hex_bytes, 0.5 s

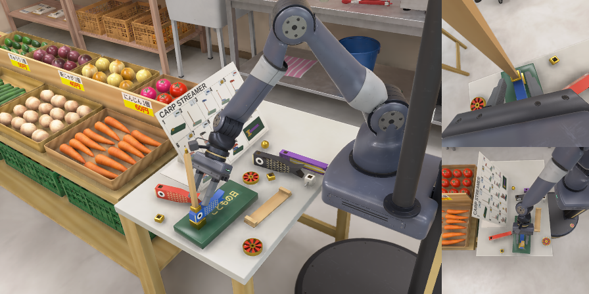R -142 830 908, -44 75 -50, -75 1 67, 43. Base. Camera 948, -6 59 81, 100 10 0

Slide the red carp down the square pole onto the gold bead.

74699D635613729A6A95F800800800
